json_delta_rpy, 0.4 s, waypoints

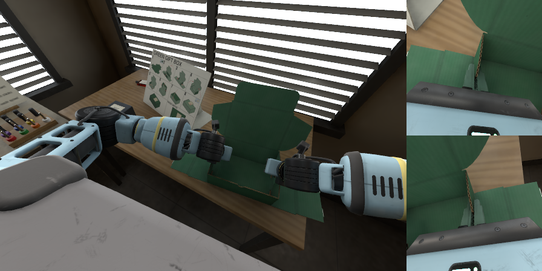R 526 -123 48, 56 0 -83, 1 -100 0, 3. L 521 106 45, 55 2 -84, 3 -100 -1, 3. Base. Head 22 48. Camera 173 29 537, 62 25 -74, 37 -93 0

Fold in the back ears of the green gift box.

{"right": {"position": {"x": -17.2, "y": 1.7, "z": -28.0}, "rotation": {"roll": 0.3, "pitch": 10.5, "yaw": 0.9}, "grip": 0.04}, "left": {"position": {"x": -17.0, "y": -2.4, "z": -28.2}, "rotation": {"roll": -0.6, "pitch": 10.4, "yaw": -0.7}, "grip": 0.04}, "base": {"forward": 0.1, "left": -0.1, "turn_left": 0.0}, "head": {"pan": -0.6, "tilt": -0.1}}
